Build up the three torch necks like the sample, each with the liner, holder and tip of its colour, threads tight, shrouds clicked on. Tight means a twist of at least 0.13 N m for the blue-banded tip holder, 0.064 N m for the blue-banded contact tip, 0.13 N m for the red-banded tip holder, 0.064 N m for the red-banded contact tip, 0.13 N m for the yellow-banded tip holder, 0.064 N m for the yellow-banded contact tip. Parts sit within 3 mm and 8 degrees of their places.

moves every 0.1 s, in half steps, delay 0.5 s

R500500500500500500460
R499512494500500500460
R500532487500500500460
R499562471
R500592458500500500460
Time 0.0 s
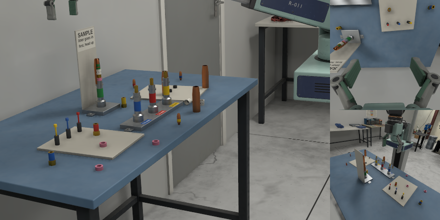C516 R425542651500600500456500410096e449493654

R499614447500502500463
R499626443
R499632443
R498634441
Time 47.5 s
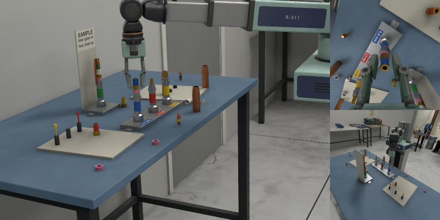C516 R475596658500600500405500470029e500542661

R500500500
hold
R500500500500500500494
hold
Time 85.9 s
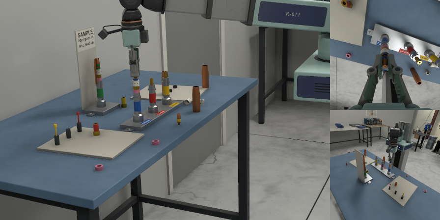C516 R475587658500600500510500599011e500534661

R500500500500644500500
R500500500500646500500
R500500500500646500500
R500500500500646500500
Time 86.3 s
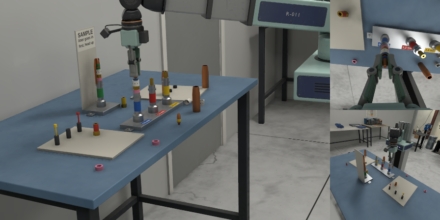C516 R475587658500600500548500588011e500534661

R500500500500646500500
R500500500500648500500
R500500500500648500500
R500500500500648500500
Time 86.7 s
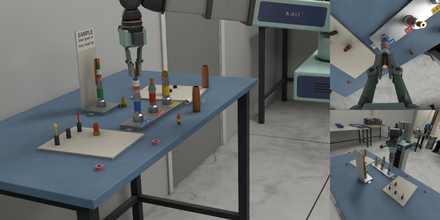C516 R475587658500600500599500515011e500534661

R500500500500646500500
R500500500500646500500
R500500500500646500500
R500500500500648500500
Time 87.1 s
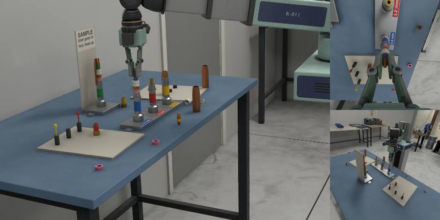C516 R475587658500600500578500437011e500534661

R500500500500648500500
R500500500500648500500
R500500500500646500500
R500500500500646500500
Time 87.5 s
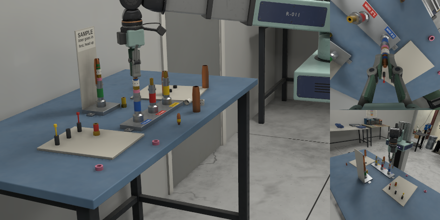C516 R475587658500600500517500401011e500534661

R500500500500646500500
R500500500500646500500
R500500500500646500500
R500500500500648500500
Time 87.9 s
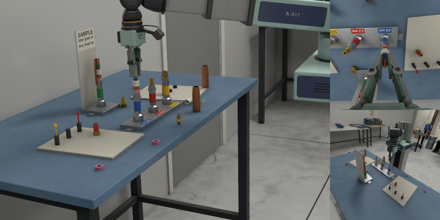C516 R475587658500600500438500421011e500534661

R500498500500648500500
R500498500500648500500
R500498500500646500500
R500498500500638500500
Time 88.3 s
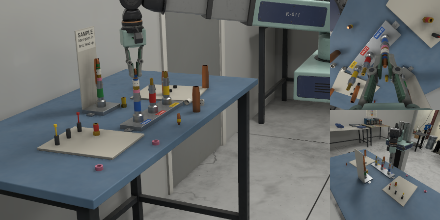C516 R475587658500600500400500492011e500534661

R500498500500600500500
R500498500500556500500
hold
hold
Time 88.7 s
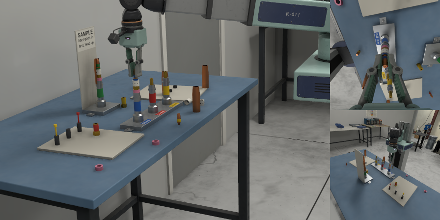C516 R475587658500600500435500576011e500534661

hold
hold
R500498500500500500510
R500498500500500500508
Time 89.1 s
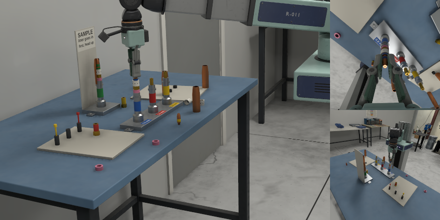C516 R475587658500600500463500593011e500534661

hold
hold
R500500500500476500500
R500500500500432500500
R500500500500390500500
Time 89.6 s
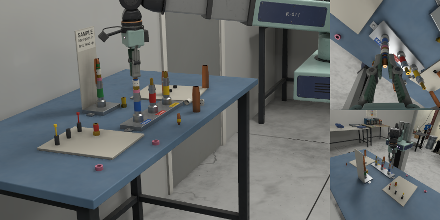C516 R475587658500600500464500593018e500534661

R500500500500366500500
R500500500500358500500
R500500500500354500500
R500500500500352500500
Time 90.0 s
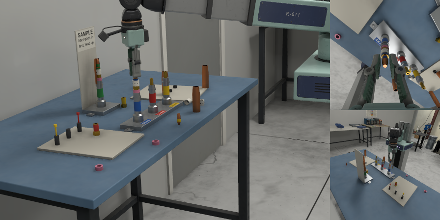C516 R475587658500600500458500591019e500534661

R500500500500352500500
R500500500500354500500
R500500500500354500500
R500500500500352500500
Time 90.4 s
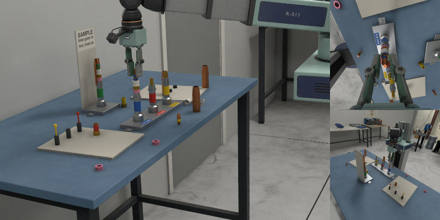C516 R475587658500600500408500539019e500534661

R500500500500352500500
R500500500500352500500
R500500500500354500500
R500500500502378499500
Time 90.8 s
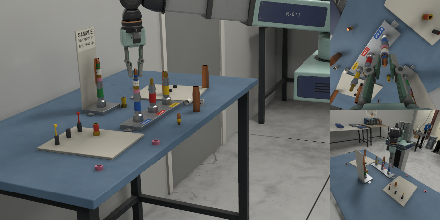C516 R475587658500600500409500458019e500534661

R500500500502422499500
hold
hold
R500500500500496500481
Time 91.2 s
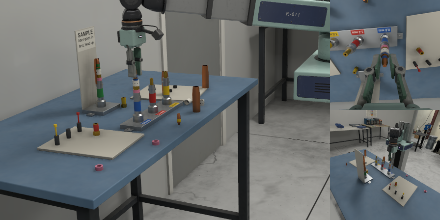C516 R475587658500600500480500402019e500534661

hold
hold
hold
hold
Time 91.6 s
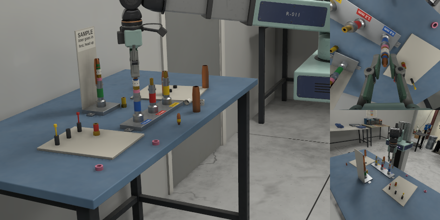C516 R475587658500600500514500401019e500534661

hold
hold
hold
R500500500500546500500
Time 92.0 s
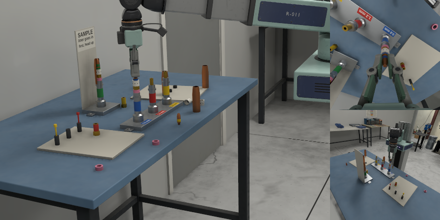C516 R475587658500600500515500401011e500534661

R500500500500594500500
R500500500500630500500
R500500500500642500500
R500500500500644500500
R500502500500646500500
R500504500500646500500
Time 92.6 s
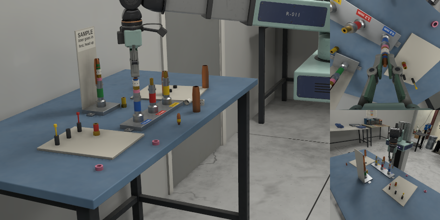C516 R475587658500600500485500401011e500534661

R500506500500648500500
R500508500500648500500
R500508500500648500500
R500506500500648500500
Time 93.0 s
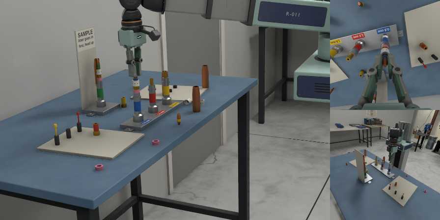C516 R475587658500600500424500435011e500534661

R500506500500648500500
R500504500500648500500
R500504500500640500500
R500504500500602500500
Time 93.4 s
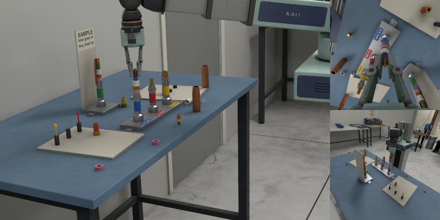C516 R475587658500600500401500513011e500534661

R500504500500558500500
hold
hold
R500502500
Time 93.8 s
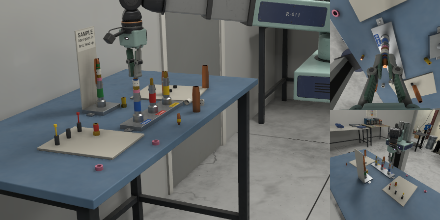C516 R475587658500600500449500586011e500534661

hold
R500502500500500500513
hold
hold
